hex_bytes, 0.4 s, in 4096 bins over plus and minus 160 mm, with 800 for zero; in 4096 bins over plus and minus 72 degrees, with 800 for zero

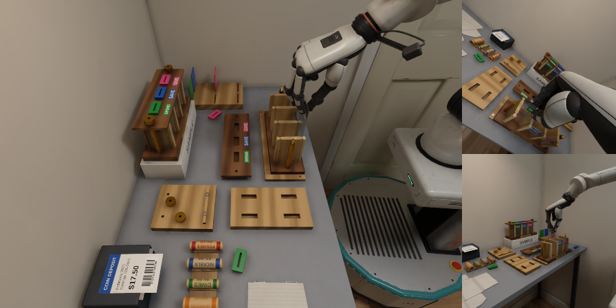R 183 405 542, -5 100 9, -100 -5 -1, 0, tips 22 56 176, 33 76 178, 10 75 178, -14 60 80, -30 56 75. Base. Camera 620, -2 73 68, 100 3 0

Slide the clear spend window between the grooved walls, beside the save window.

80D80083A800800800FFF800800800800800800800800800800800800800800800800800800
